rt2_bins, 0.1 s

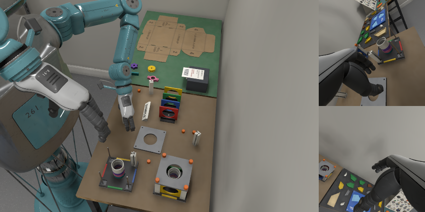R 413 -138 592, 0 0 -100, 100 0 0, 96, tips 15 -12 123, 21 106 124, 4 106 125. L 317 189 133, 1 -1 -100, -68 73 -1, 43, tips 15 -18 125, 21 -76 126, 4 -76 126. Base. Camera 663 -356 997, -23 61 -76, 92 39 3

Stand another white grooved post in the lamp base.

0 128 128 128 128 128 128 0 128 128 128 128 128 128 128 128 128 122 136 127 127 128 106 140 128 128 128 128 128 128 128 128 128 128 128 128
